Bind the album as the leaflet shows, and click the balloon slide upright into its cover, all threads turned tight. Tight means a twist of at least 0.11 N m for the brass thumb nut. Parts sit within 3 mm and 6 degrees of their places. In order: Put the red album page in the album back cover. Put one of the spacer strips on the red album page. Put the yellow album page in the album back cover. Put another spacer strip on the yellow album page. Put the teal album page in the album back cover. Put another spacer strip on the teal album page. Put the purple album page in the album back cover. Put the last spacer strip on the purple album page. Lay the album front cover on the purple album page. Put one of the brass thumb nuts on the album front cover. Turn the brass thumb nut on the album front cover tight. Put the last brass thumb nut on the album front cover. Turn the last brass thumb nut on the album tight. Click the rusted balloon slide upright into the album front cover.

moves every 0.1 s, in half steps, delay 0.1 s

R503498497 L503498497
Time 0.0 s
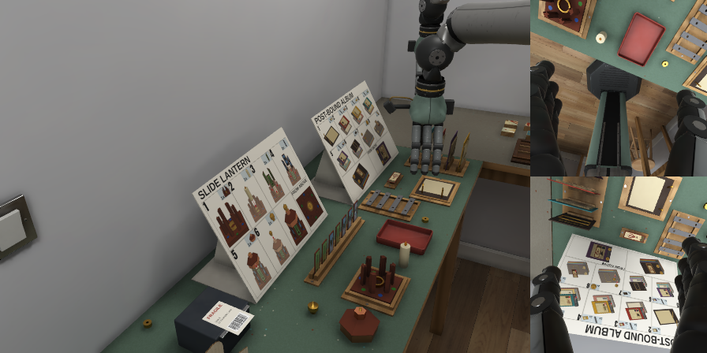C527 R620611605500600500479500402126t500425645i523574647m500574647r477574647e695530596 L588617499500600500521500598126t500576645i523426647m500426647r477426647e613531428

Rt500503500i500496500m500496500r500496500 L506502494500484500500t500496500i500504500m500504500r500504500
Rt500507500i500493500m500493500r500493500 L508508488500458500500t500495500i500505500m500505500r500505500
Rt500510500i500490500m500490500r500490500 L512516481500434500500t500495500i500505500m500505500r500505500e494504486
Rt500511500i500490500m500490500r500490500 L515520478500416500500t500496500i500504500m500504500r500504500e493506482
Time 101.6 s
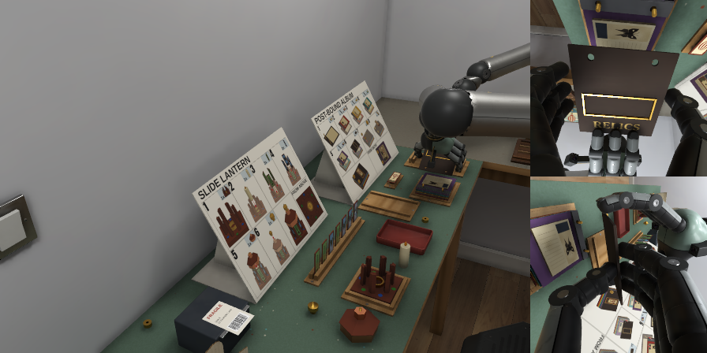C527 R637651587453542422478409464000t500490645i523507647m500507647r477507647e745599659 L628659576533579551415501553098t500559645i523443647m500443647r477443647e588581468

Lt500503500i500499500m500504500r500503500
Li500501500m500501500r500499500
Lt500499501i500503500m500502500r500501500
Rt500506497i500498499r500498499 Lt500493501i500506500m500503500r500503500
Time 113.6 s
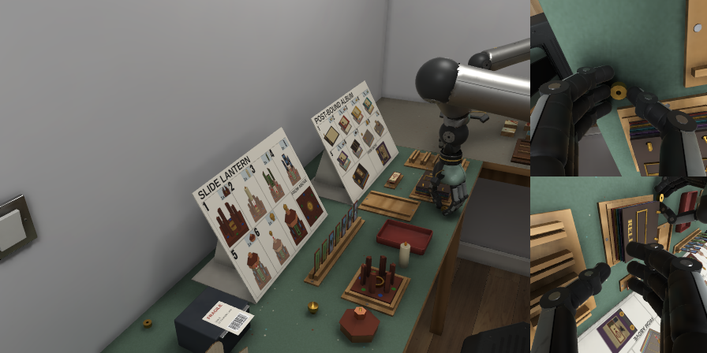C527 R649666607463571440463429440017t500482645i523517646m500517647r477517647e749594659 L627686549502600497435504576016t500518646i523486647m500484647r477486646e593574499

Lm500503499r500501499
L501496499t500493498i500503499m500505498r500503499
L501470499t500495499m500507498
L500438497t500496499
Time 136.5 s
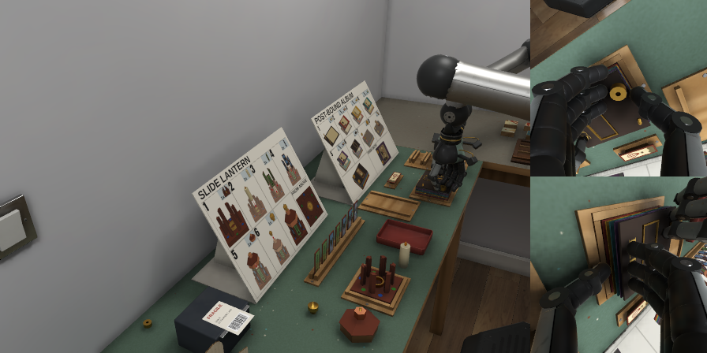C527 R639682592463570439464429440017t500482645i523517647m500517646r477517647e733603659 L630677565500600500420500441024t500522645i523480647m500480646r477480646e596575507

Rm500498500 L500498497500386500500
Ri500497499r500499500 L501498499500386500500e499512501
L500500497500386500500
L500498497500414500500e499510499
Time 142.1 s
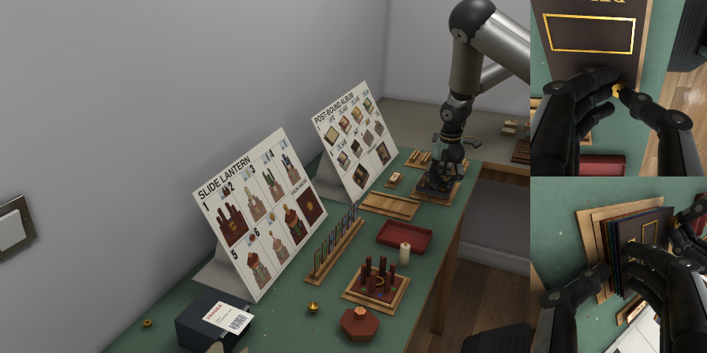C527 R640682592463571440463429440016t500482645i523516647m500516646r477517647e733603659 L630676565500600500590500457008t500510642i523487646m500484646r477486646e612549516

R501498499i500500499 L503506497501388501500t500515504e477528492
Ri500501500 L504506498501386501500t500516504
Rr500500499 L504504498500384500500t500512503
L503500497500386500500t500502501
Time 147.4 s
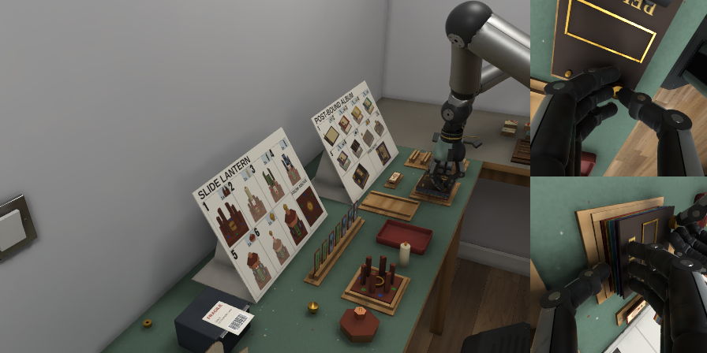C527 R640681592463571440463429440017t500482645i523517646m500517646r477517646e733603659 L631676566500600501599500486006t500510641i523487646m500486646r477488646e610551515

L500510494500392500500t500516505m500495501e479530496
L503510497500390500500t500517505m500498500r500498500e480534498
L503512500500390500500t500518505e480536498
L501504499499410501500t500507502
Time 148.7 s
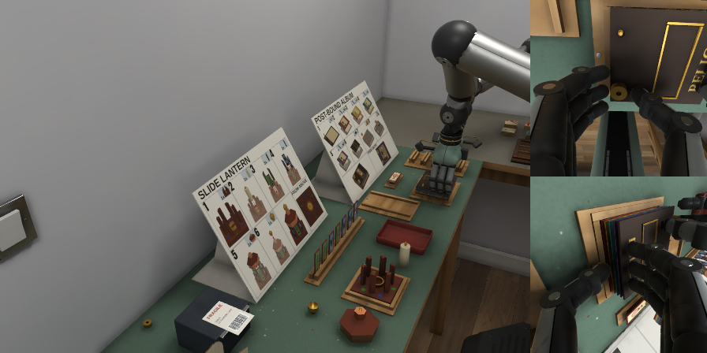C527 R640681592463571440463429440017t500482645i523517646m500517646r477517646e733603659 L631678565501600500556499583020t500521645i523483646m500483647r477484647e604558513

Lt500495500i500505500m500505500r500505500
Lt500495500m500501500
Lt500497500
Lt500492497i500503499m500505498r500503499
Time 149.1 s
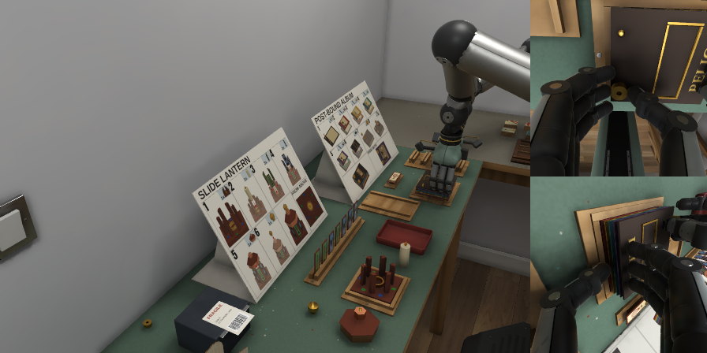C527 R640681592463571440463429440017t500482645i523517646m500517646r477517646e733603659 L630678565501600500556499583016t500518645i523488646m500484647r477488647e604558513

Lt500485493i500506497m500511496r500507497
Lt500478489i500510495m500515494r500510495
L500500497499514501500
L498500496499546501500i500506498m500516494r500506498
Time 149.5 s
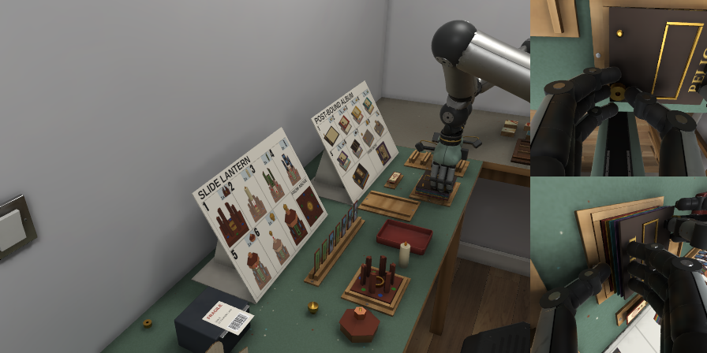C527 R640681592463571440463429440017t500482645i523517646m500517646r477517646e733603659 L631678565500600500559500580013t500514644i523496642m500484647r477497643e605558513

L500500494499556501500i500502500
L498500493500534500500m500518493r500501500
Lt500482492i500501500m500519493
Rr500500501
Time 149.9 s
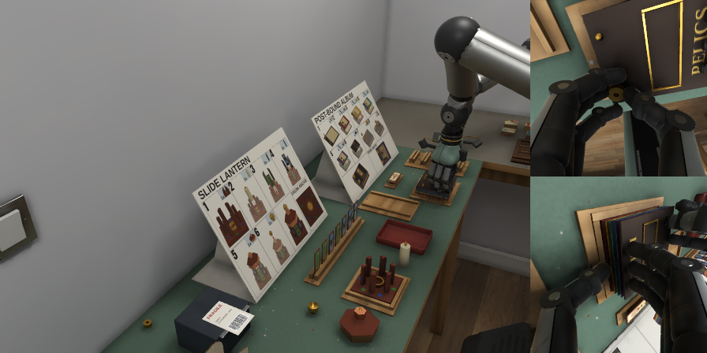C527 R640681592463571440463429440017t500482645i523518647m500517646r477517646e733602659 L631678566500600500578500563012t500513643i523498642m500483647r477499642e606556514

Ri500499500
hold
Lt500483492
L498500493500516500500t500484493i500499500
Rr500499500 L498500493500546500500m500518493
Ri500499500 L498500493500556500500t500486494i500498501r500499501
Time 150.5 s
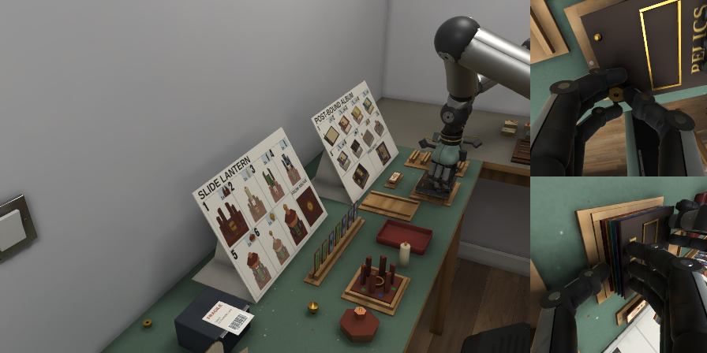C527 R640681592463571440463429440017t500482645i523517647m500517646r477517647e733603659 L631678565500600500583500556012t500513643i523499642m500483647r477499642e607556515

L497500494500534500500i500499501
hold
Rr500500499 L496500499
L496500499501502501500
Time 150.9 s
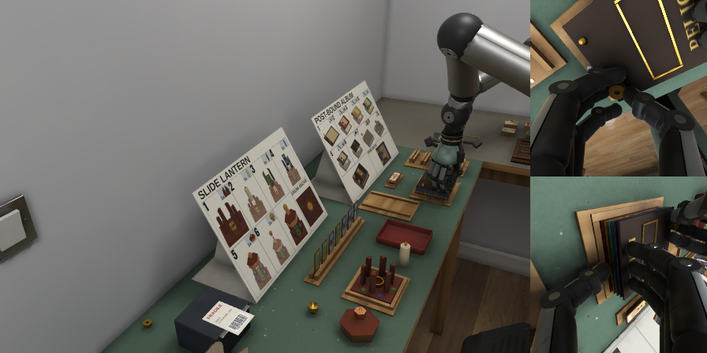C527 R640681592463571440463429440017t500482645i523517647m500517646r477516647e733603659 L631678565500600499593500538013t500514644i523497643m500483647r477498643e607555515

Lt500487494r500499500
hold
Lt500488495i500499500m500517494
hold
Lt500493497m500510497
Lt500499500i500501500m500501500
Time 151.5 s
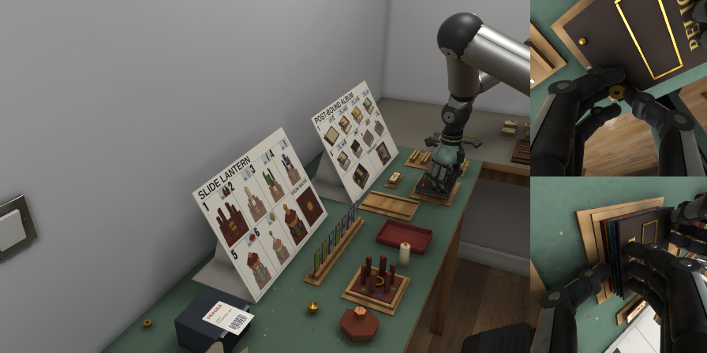C527 R640681592463571440463429440017t500482645i523517647m500517646r477516646e733603659 L631678565500600500593501537013t500514644i523497643m500483647r477497643e608555515

Lt500501500i500501500m500499500
Li500499500r500499500
Lt500501500i500498500m500498500r500498500
hold
Lt500504500i500495501m500495500r500495501
Lt500510500i500486502m500493499r500486502
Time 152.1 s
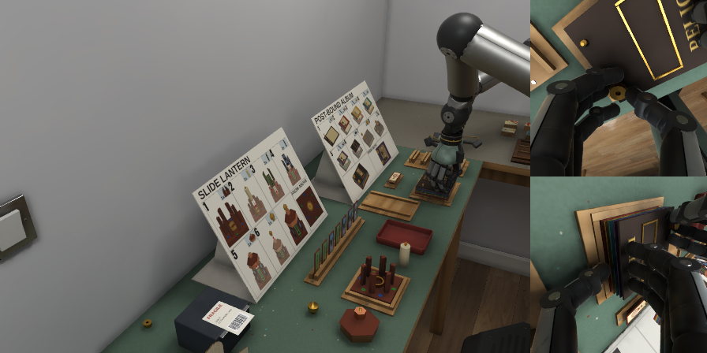C527 R640681592463571440463429440017t500482645i523517647m500517646r477516646e733603659 L631678565500600500593500537018t500517644i523495643m500481648r477495643e607555515

Lt500512501i500485503m500496500r500485503
Lt500512501i500487502m500499499r500487502
Lt500511501r500492502
Lt500509501i500496501
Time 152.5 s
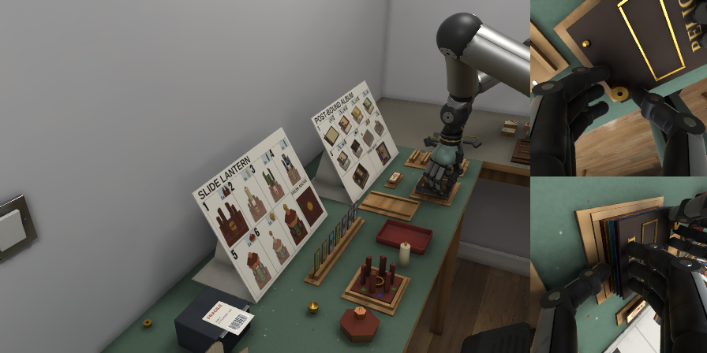C527 R640681592463571440463429440017t500482645i523517647m500517646r477516646e733603659 L630678565499600500593501537031t500526644i523480646m500477647r477480646e607555515

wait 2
Lt500505501r500499500
Lt500498501
Lt500497501
Lt500496500i500499500
Lt500495500
R501488499 L500500497t500490498i500505499m500505499r500505499
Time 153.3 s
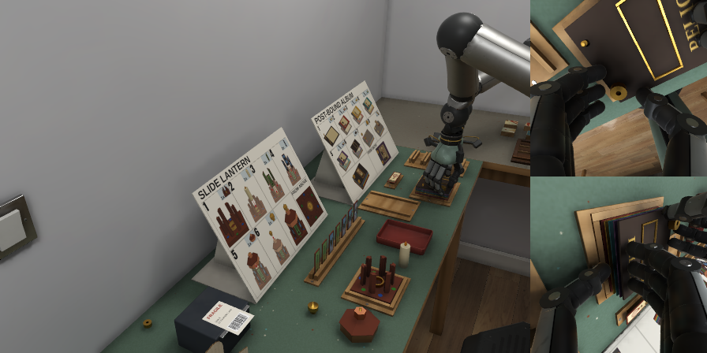C527 R640681592463571440463429440017t500482645i523517647m500517646r477516646e733603659 L631678565500600500593500537033t500528645i523478646m500478646r477478647e607555515

R503468503 Lt500481494i500510497m500510497r500510497
R509446508 L498486496500498500500t500479492i500511497m500511497r500511497
R519428518 L501462496500492500500t500504502i500496501m500496501r500496501e508474488
R532422525 L500444497500472500500t500510504m500492502
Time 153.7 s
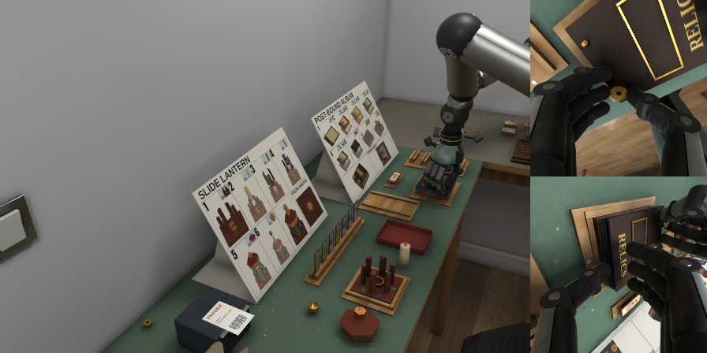C527 R641673594463571440463429439017t500482645i523517647m500517646r477516646e738598659 L630676565500600500592500538008t500512640i523487644m500486644r477486644e608552513

R543426533 L504440498500438500500m500492502
R550434540 L501440499500410500500t500507502
R553436543 L500442497500398500500
R555436541 L500442497499392501500t500501500e497484477
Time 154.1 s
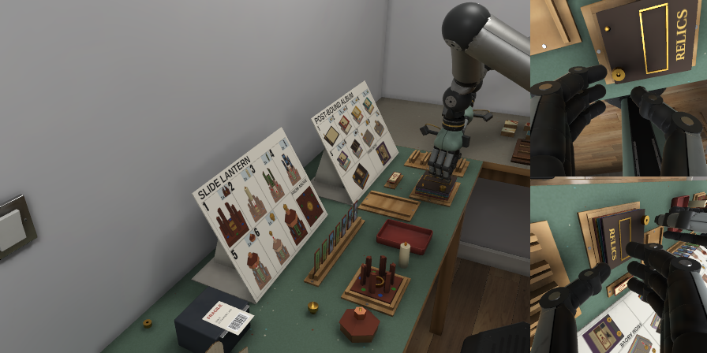C527 R651658602463571440463430439017t500482645i523516647m500517646r477516646e753592658 L631663565500600500562500578028t500524645i523478646m500478646r477478647e607548507

R555438541 L501440499499392501500e501484482
R552442538 L500442497500392500500e498488479
R543452530 L496450493500392500500
R529464522 L486456489500390500500
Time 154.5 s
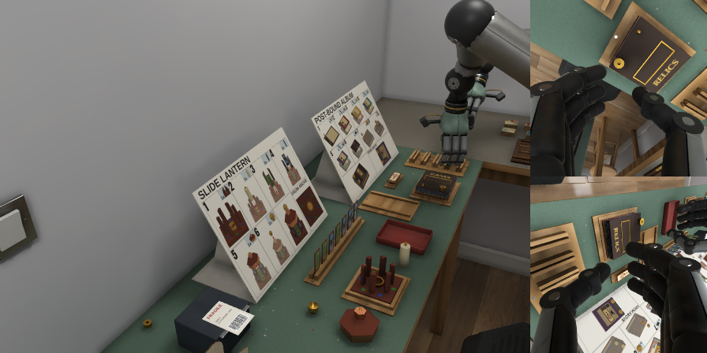C527 R662646611463571440463430439017t500482645i523516647m500517646r477516646e766590654 L630651565500600500486500599029t500524645i523478646m500478646r477478647e606545501

R513484510 L481464485500392500500
R501494501 L474472481500392500500e488502472
L468480475499392501500
L463486470499392501500
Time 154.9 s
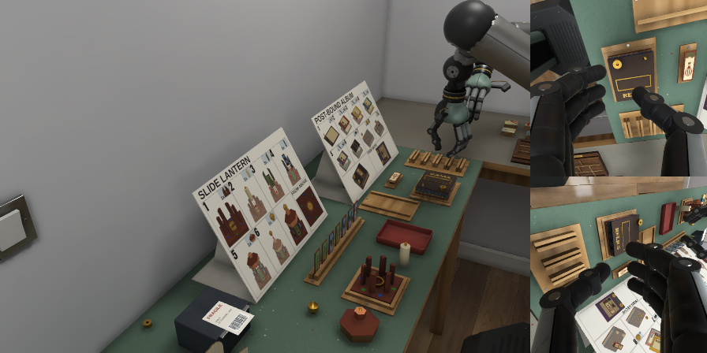C527 R664642614463571440463430439017t500482645i523516647m500517646r477516646e768589654 L626644562500600500418500558029t500524645i523478646m500478646r477478647e603546494

L458494466501392501500e481516459
L454498464501394501500e492498459
L457498464500398500500e496496463
L461498468500408500500e492504468
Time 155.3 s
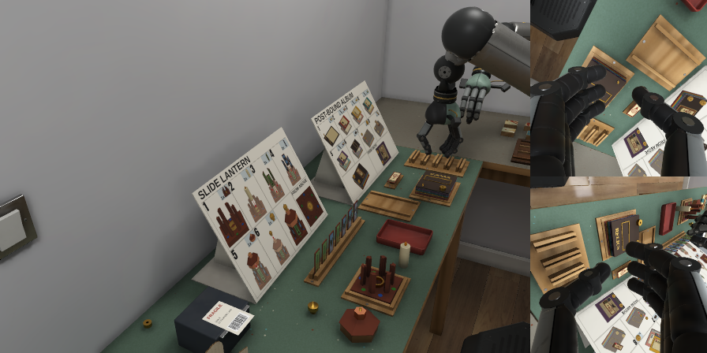C527 R664642613463571440463430439017t500482645i523516647m500517646r477516646e768589654 L616642555500600500402500481029t500524645i523478646m500478646r477478647e600547485

L470500477500428500500
L480500483500452500500
L493498490500478500500
L498498496
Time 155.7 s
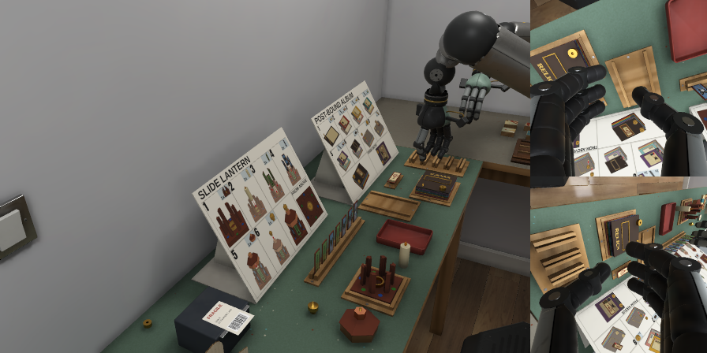C527 R664643614463571440463430439017t500482645i523516647m500517646r477516646e768589654 L610643551500600500421500439029t500524645i523478646m500478646r477478647e598549481

hold
hold
B500501500
B502506500
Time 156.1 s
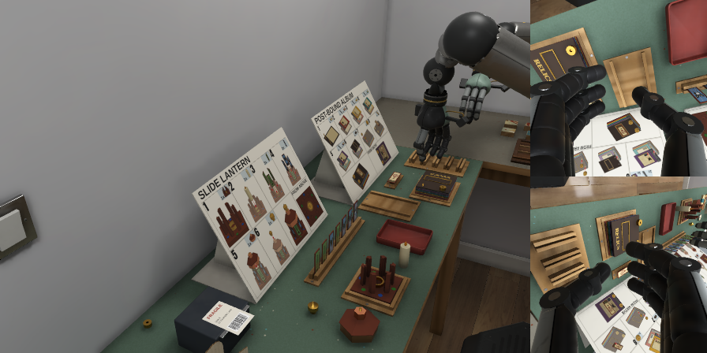C527 R664643614463571440463430439017t500482645i523516647m500517646r477516646e768589654 L610642551500600500421500438029t500524645i523478646m500478646r477478647e598549481

B504513500
R497498494500500500500 B506521500
B507528500
L498500493 B509535500
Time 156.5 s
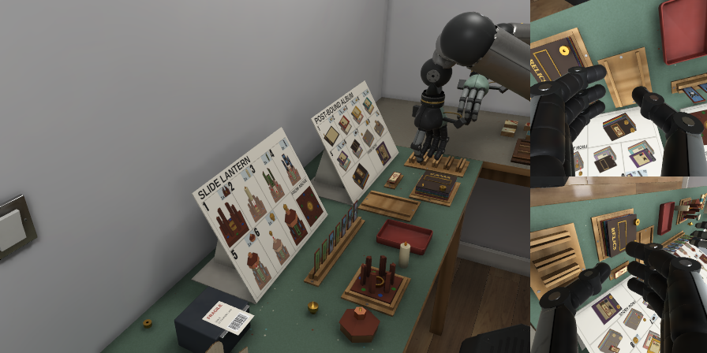C527 R660643609463571440463429440017t500482645i523516647m500517646r477516646e761589648 L605642546500600500421500438029t500524645i523478646m500478646r477478647e592549474

B511541500
R503498497 B513547499
B515552499
B516556500
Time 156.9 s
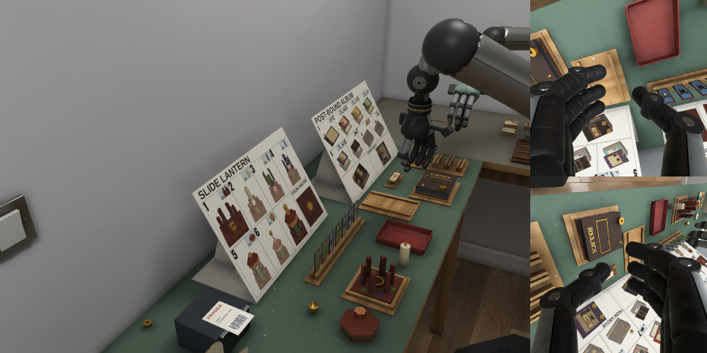C527 R646643596463571440463429440017t500482645i523516647m500517646r477516646e747589633 L591642533500600500421500439029t500524645i523478646m500478646r477478647e577549460

B516561500
B517565499
B518566499
B519568500
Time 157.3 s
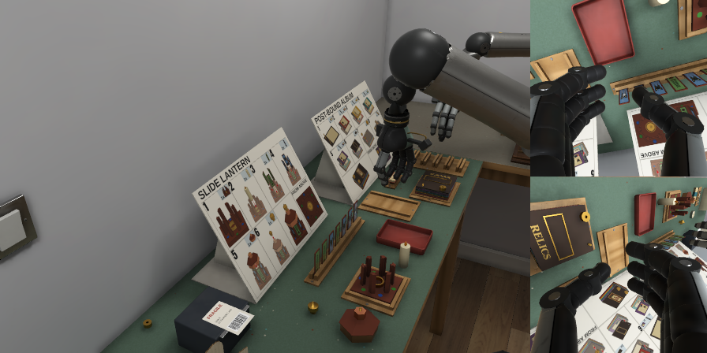C527 R626642576463571440463429440017t500482645i523516647m500517646r477516646e726589614 L571643514500600500421500439029t500524645i523478646m500478646r477478647e556549441

B519569500
B519570500
B518568500
B518567499
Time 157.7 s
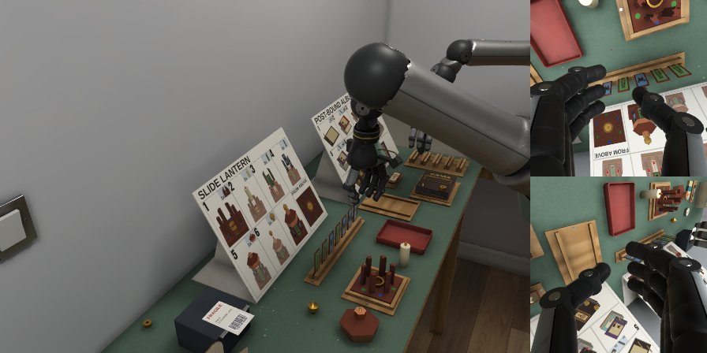C527 R603643555463571440463429440017t500482645i523516647m500517646r477516646e704589592 L548643492500600500421500439029t500524645i523478646m500478646r477478647e534549420

B518565499
B517562500
B516558500
B515553500
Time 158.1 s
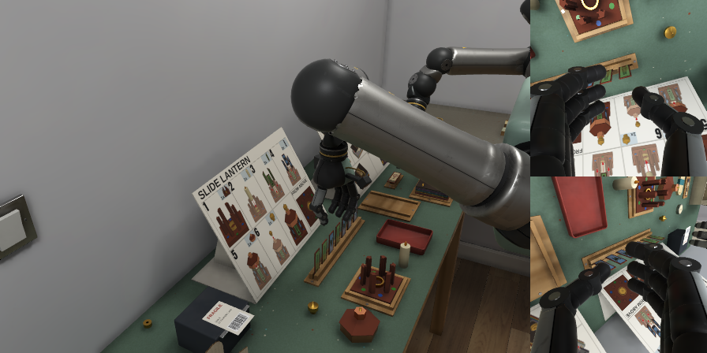C527 R582643535463571440463430440017t500482645i523516647m500517646r477516646e683589573 L528643473500600500421500439029t500524645i523478646m500478646r477478647e513549401

B513548499
B511542500
B510537500
B508530500
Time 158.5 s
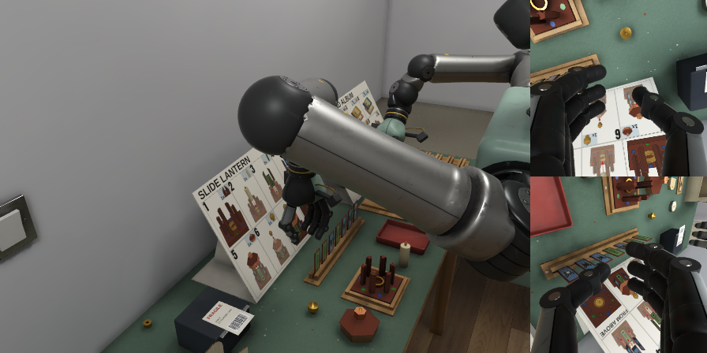C527 R567642521463571440463430440017t500482645i523516647m500517646r477516646e669589559 L512643458500600500421500439029t500524645i523478646m500478646r477478647e499549387

B506523500
B505516500
B503508500
hold
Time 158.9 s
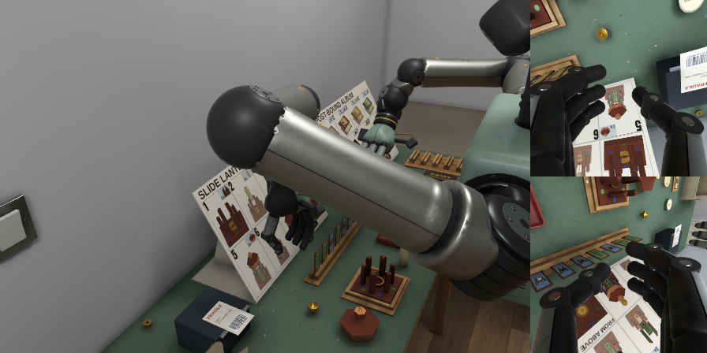C527 R560642514463571440463430439017t500482645i523516647m500517646r477516646e664589554 L505643452500600500421500439029t500524645i523478646m500478646r477478647e493549382

hold
hold
hold
hold
